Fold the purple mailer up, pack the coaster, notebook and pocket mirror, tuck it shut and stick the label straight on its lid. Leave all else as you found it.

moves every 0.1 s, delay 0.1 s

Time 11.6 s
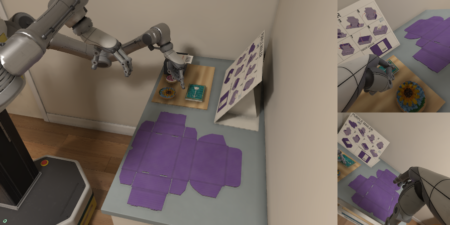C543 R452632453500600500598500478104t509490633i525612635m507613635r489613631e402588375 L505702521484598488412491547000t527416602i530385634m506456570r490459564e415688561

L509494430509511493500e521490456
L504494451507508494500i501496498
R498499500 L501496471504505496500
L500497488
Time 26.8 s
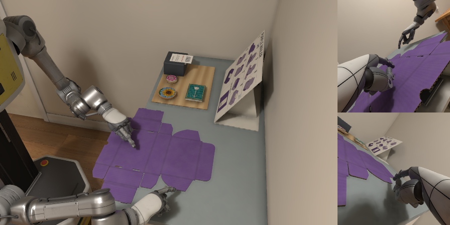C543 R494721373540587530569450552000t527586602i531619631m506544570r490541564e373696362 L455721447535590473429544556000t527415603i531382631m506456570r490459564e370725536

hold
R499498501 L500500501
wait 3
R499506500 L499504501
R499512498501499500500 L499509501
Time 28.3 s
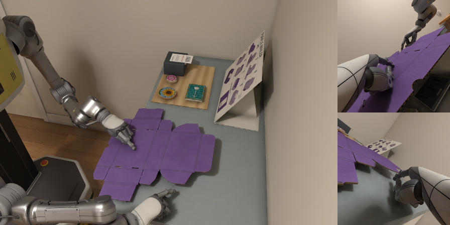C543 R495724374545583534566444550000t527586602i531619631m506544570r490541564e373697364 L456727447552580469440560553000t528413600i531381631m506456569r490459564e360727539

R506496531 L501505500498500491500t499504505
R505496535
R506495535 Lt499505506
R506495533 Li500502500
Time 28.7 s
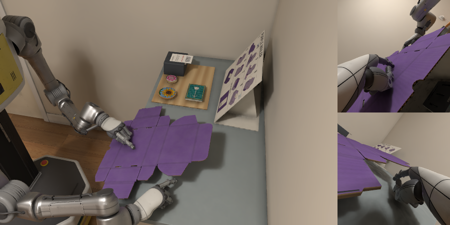C543 R497724385549579537563439548000t527586602i531619631m506544570r490541564e373701369 L457727447562571466449569550000t528413600i531380631m506456569r490459564e354728537

R504495524
R502496516 L501503501501500501500t499505506
R499494507500499500500 L500502501502500506500t499505506
R498491503500497500500 L500500501504500512500t499505506
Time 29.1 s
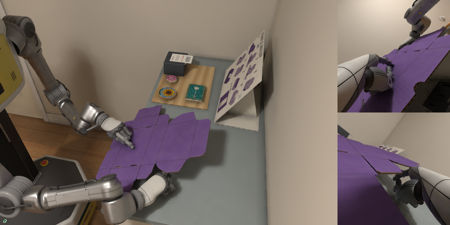C543 R499722395549579537563439548000t527586602i531619631m506544570r490541564e374703374 L457727447562571466449570550000t527414601i531379630m506456569r490459564e354728537

R497488501500496500500 L500499501505500516500t499505505i501504502
R497488500500496500500 L500500501505500518500i501504502
R496488499500496500500 L499501501506499518500t500501500
R496488499500496500500 L498502501507499518500t500499498
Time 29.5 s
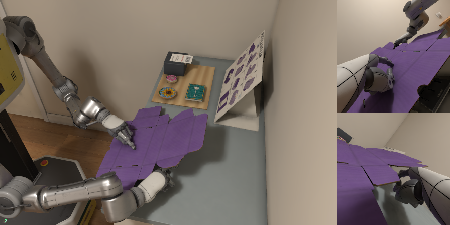C543 R498719396547579539561439551000t527586602i531618631m506544570r490541564e375701372 L456726447548582468437558553000t526417605i532377629m506456570r490459564e365726542

R496488500500496500500 L497505501508500516500i500507503
R496487500500496500500 L497507502508500513500t500499499
R493483501500494501500i501501500 L498508502507500509500i500510505
R489479501500491501500 Li500514506
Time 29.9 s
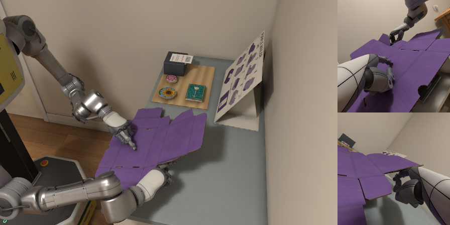C543 R497714396545579541558439554000t527586602i531617631m506544570r490541564e376699370 L454726448533591474428542555000t527416603i531371626m506456569r490459564e374723543

R483474502499486501500i501502499 Li500516507
R477472503499483500500 L499507500504500504500i500517507
R472473504499481500500 L499507500i500518508
R468478506499481501500i501502499 Li500519508
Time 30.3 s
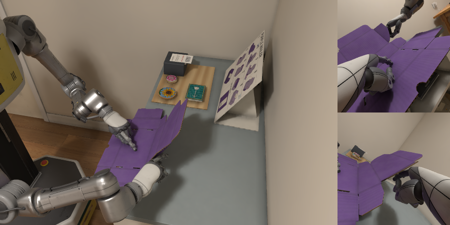C543 R490705397537580548548440564000t527586602i531618631m506544570r490541564e377695365 L454727448531592475427540556000t527416603i531371626m506456569r490459564e376722543

R466485507499481501500i501502499 Li500521508
R465492508499482501500 Li500524508
R464499509498486502500 Li500525508
R464503509496492503500i502501500 Lt500500501i499525508
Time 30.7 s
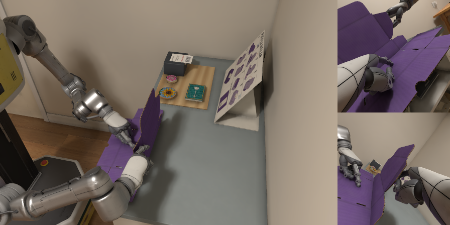C543 R477698400524581554531441575000t527586602i530619631m506544570r490541564e376692360 L454726448530592476427539556000t527415602i532374628m506456569r490459564e376722543

R470505508491498505500 Li498524507
R479506507486501506500 Li498524507
R487512506484502506500 Li498524506
R493518506484502506500 Lt499502502
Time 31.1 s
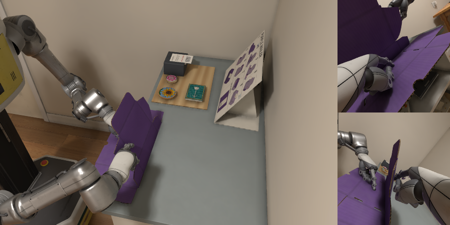C543 R464701402516588544530453583000t527586602i531621631m506544570r490541564e369694356 L454726448530592476427538556000t527414601i532379630m506456569r490459564e377722543

R499522505486501505500 Li498524506
R504521504489500504500 Li498525506
R504514502493499502500i501498501 Lt499502503
R501506501i500497501 Li497525506
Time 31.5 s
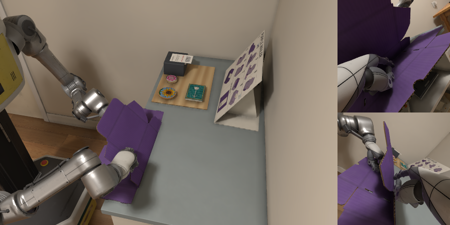C543 R463709403510596527535471589000t527586602i532622630m506544570r490541564e370693355 L454726448530592476427538556000t527414601i532380630m506456569r490459564e377722543

R499500500499500500500 Lt499503503i497525506
Ri500495502 Li497525506
Ri500495502
R500500501i500494502 Li497526506
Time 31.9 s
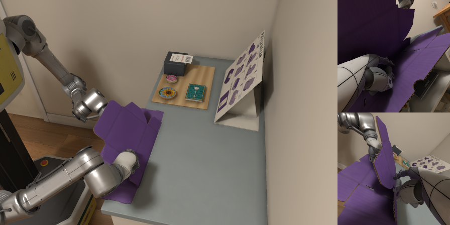C543 R463710403509596525535474590000t527586602i532621630m506544570r490541564e371693355 L454726448530592476427539556000t527414601i532380631m506456569r490459564e377722543

R502504501497500501500
R504508501495500502500 Li497526505
R502508503492500503500i500496501
R498506505490500503500 Lt499503503
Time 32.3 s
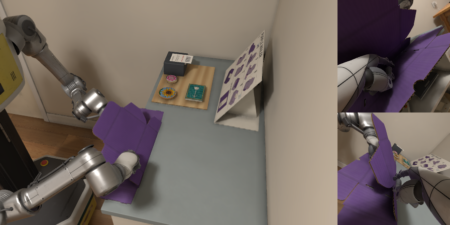C543 R464712403508597522535476591000t527586602i531619631m506544570r490541564e372692356 L454726448530592476427539556000t527415602i532381631m506456569r490459564e377722543

R497504505492500502500i500494502 Lt499502503
hold
R499506503497499501500
Ri501493503
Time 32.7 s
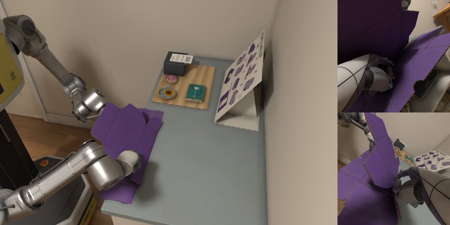C543 R464712403506599515536483592000t527586602i530620630m506544570r490541564e373691356 L454726448530592476427539556000t527415602i531382631m506456569r490459564e377722543

hold
R498508503i502493503
R497511503
R497512503 Li497524505
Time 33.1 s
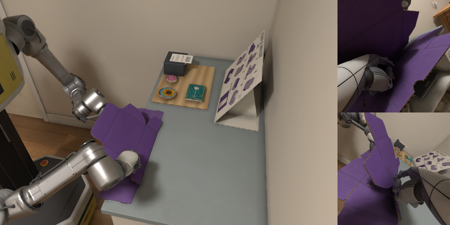C543 R464712403506598516536483592000t527586602i530619631m506544570r490541564e373691356 L454726448530592476427539556000t527415602i531382631m506456569r490459564e377722543

R497512504
R497512505i503492503
R497513505i503491503 Li498524506
R497514505 Lr499500499
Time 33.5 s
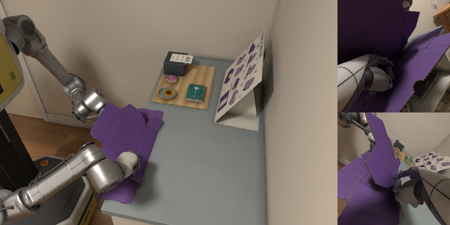C543 R463713403507598518536481591000t527586602i530621631m506544570r490541564e372692356 L454726448530592476427539556000t527415602i531382631m506456569r490459564e377722543

R497513504i503490503
R497513504
R497514505i503489503
R497514505
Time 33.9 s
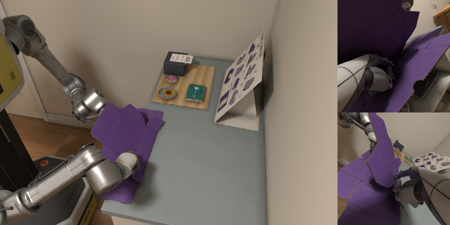C543 R463714403507598518536480591000t527586602i530621630m506544570r490541564e372692356 L454726448530592475427539556000t527415602i531381631m506456569r489459563e376722543

R497514505i503488504 Li498525505r501500500
R497515505
Ri504488504
Ri504487505
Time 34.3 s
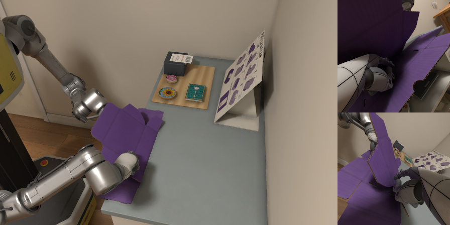C543 R463714403507598519537479591000t527586602i530622629m506544570r490541564e371693356 L454726448530592475427539556000t527415602i531381631m506456569r489459563e376722543

R497514506i504486505
R497515506i504485505 Lr500500501
Ri504484505
Lt499502502
Ri504483505 Li499524505
hold
Ri505482505
hold
R496515505i505481506 Lr499500500
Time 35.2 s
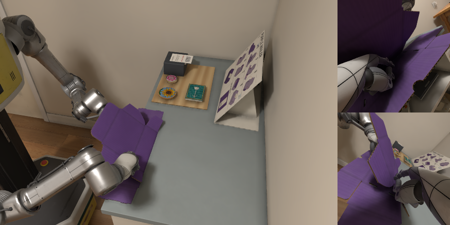C543 R463714403508598520537478590000t527586602i530621630m506544570r490541564e371693356 L454726448530592476427539556000t527415602i531381631m506456569r489459564e376722543

hold
Ri505480506
Ri505481505 Lr500500499
hold
Ri505480505
Ri505479505
R497515505
Ri505478505 Lr501499500
hold
Ri505478506 Lr501500501
Li498524504r500500501
hold
Ri505477506
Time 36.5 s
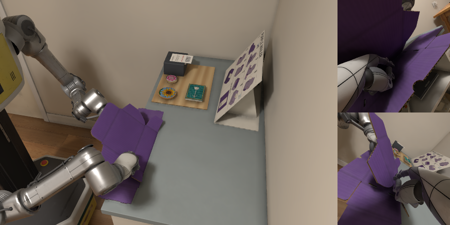C543 R463714404508598520537478590000t527586602i531620631m506544570r490541564e371693356 L454726448530592476427539556000t527415602i531382631m506456569r490459564e376722542

Li498524505
Li498525505r500501500
Ri505477505
hold
Lr499500500
R496515504i504476505
Li498525506r499500499
Lr500500499
hold
Lt499503502i498524506
hold
R496515504i504476505
Li498523505r501499500
hold
Lt499502503r500499501
Ri504476506 Lr500500501
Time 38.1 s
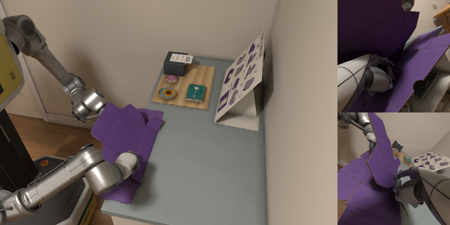C543 R463714404508598520537479590000t527586602i531619631m506544570r490541564e371693356 L454726448531592475427539556000t527415602i531382631m506456569r489459563e376722543

hold
Ri504475506
hold
hold
Ri504475505 Li499522504
Lt499501503r500501500
hold
R496515503
Lr499500500
hold
Li498522505
Ri504475505 Lt500502501r500500499
hold
hold
Lr500499500
hold
Li498521506r501499500
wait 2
R502513500496497501500 Lr500501501
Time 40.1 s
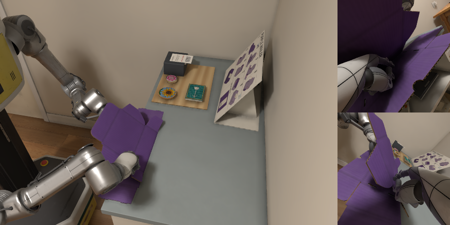C543 R463714404508598520537479590000t527586602i531619631m506544570r490541564e371693356 L454726448530592476427539556000t527415602i531381631m506456569r490459563e376722543

R508511496501497499500
R513509491506497496500 Li499521505
R515507488509498495500
R516507487513499494500i497481504
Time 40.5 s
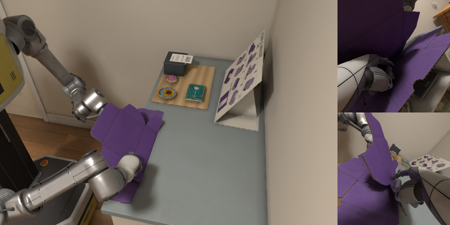C543 R466715403510595528535470589000t527586602i538613632m506544570r490541564e372694357 L454726448530592475427539556000t527415602i532381631m506456569r490460564e376722543

R517508489514499493500i496483502 Li498521505
R525510490514500493500i498498500
R532511491511500495500i499502500 L499508501
R526506486501502499500i499513498m500500499 L501504500i498521504
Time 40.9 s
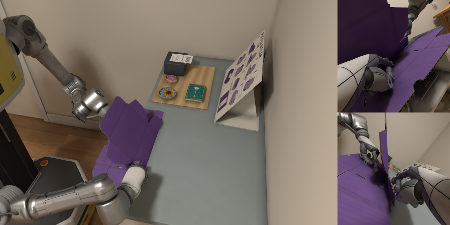C543 R475718399518586547531449581000t527585603i533595636m506544570r490541564e375693361 L454726448530592476427539556000t527415602i532382631m506456569r490460564e376722543

R513499479491504503500i501516497 L502498499
R504494474484505506500i498516496 L502491499i498519504
R500494475483505508500i498512497 L502487500503502502500t500500499i497516503
R500497481483505509500 L506488503504507503500i497513502
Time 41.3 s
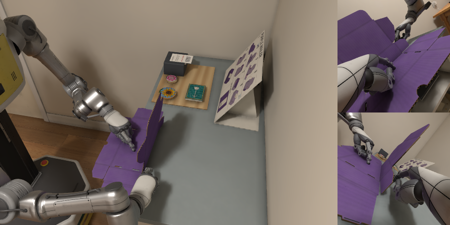C543 R482719390517590541536456582000t527586602i533612633m506544570r490541564e382687361 L455724447529593476427538557000t527416603i531392634m506456569r490460564e379721542

R498502487484504511500 L510491507505513503500i498506501
R498505492486503511500 L513493509506516504500t500500501i501487498
R498505495489503509500 L514494509506518504500i503480496
R498503497493502506500 L515495509506518504500i502483496
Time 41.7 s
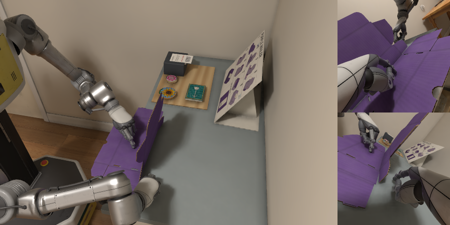C543 R481720383505598520545480587000t527586602i531619631m506544570r490541564e384681358 L458720449523595479435531569000t527416602i528400636m506456569r490460564e391714548

L515495509506519504500i501490497
L514495509506519504500
L514494509505519504500
L514495509505518505500
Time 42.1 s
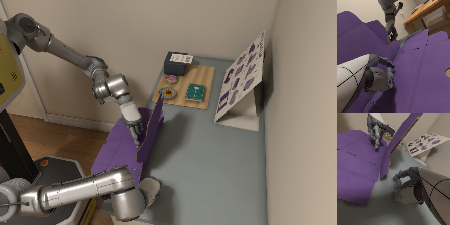C543 R481721382499599514547488587000t527586602i531619631m506544570r490541564e386679358 L464719453513598483454521586000t527416603i531382631m506456569r490460564e406700557

L514495509505517504500
L511499508505514503500
L507503507503510503500
L503509506502506502500
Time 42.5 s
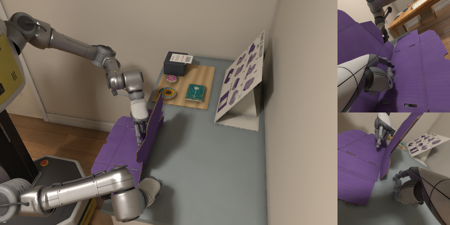C543 R481721382500599514547488587000t527586602i531619631m506544570r490541564e385680358 L469718456504599489475512596000t527416603i531381631m506456569r490460564e417686560

L500512505
L499513504
L498512504
L498511502i500504502
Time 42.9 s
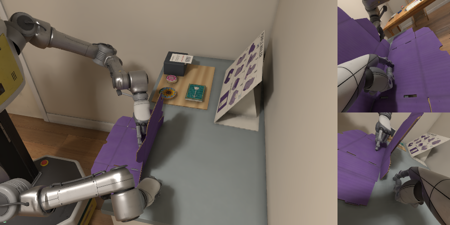C543 R481720382500599514547488587000t527586602i531619631m506544570r490541564e385680358 L470721458502599489480511597000t527416603i531378630m506456569r490460564e418685560

R500501500 L499509501i500505502
hold
Li500507503
hold
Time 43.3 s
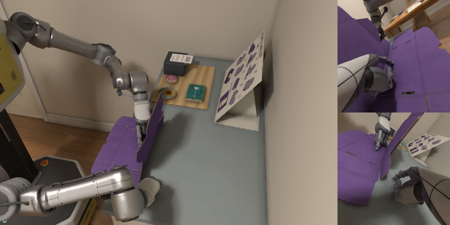C543 R481721382500599514547488587000t527586602i531619631m506544570r490541564e386680358 L470722459502599487480513597000t527416603i532375628m506456569r490460564e416686561

Li500508503
Li500509504
R499500499 Li499510504
hold
Li499511505
R500500500 Li499512505
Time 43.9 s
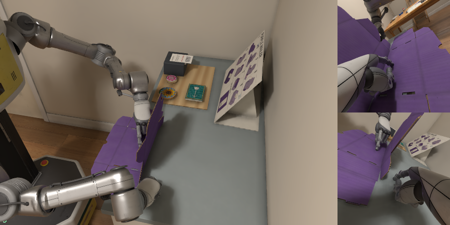C543 R481721382500599514547488587000t527586602i531619631m506544570r490541564e386680358 L470722459502599486479514597000t527416603i532376629m506456569r490460564e416686561

Li499513505
R496499500 Li498515505
R488498499 Li498516506
R478497498500501499500 Li498516506
R469495498500502499500 Li498517506
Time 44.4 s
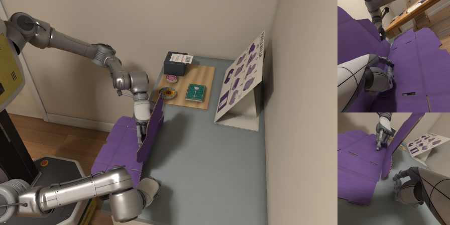C543 R479721382500599514547488587000t527586602i531619631m506544570r490541564e384681357 L470722458502599486480514597000t527416603i532378630m506456569r490460564e416686561

R464495501500504499500 Li498516505
R463495506499505498500 Li498517505
R466496513499505497500i500501499
R470496522500506496500
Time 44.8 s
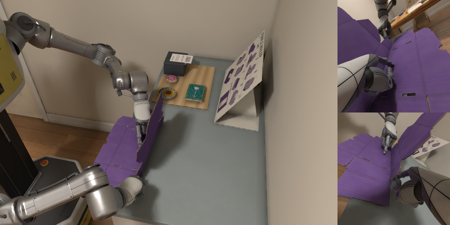C543 R466719382503599512552488585000t527586602i531619631m506544570r490541564e369689350 L470722458502599486480514597000t527416603i531379630m506456569r490460564e416686561

R476497529500507496500i501500499 Li498518505
R483497534499507496500i501500500
R492499537499507495500
R502501537500508495500i501500500 Li499519505
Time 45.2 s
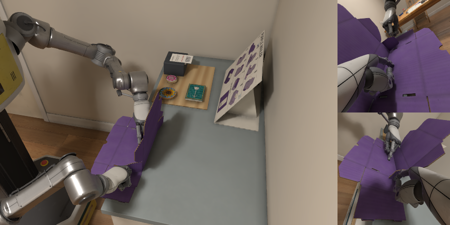C543 R456717392510599510559486580000t527586602i530618631m506544570r490541564e357697350 L470722458502599486479514597000t527416603i531379630m506456569r490460564e417686561

R511503534500507495500i501501500
R518503527499506496500
R520503519499504497500i501502499 Li498520505
R517502510500502498500
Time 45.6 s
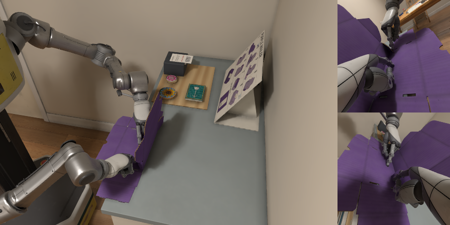C543 R460718405518598508566482573000t527586602i531618632m506544570r490541564e358703358 L470722458502599486479514597000t527416603i531380630m506456569r490460564e417686561

R511501505i500502499
Li498521506
hold
Li498521506
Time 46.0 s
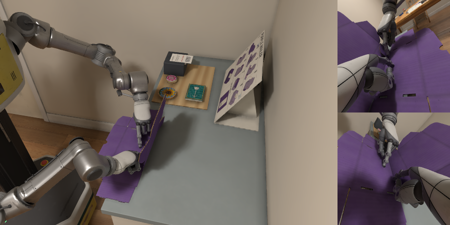C543 R465719408519598508567481572000t527586602i532619631m506544570r490541564e362703361 L470722458502599486479514597000t527416603i531380630m506456569r490460564e417686561

Li498522506
Ri499501500
hold
Li498523506
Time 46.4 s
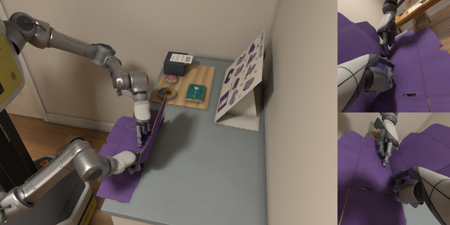C543 R465719408519598508567481572000t527586602i532619631m506544570r490541564e362703361 L470722458502599486479514597000t527416603i531380630m506456569r490460564e417686561

Ri499500500
hold
R494499496500499500500 Li497524506
R483497488500498502500
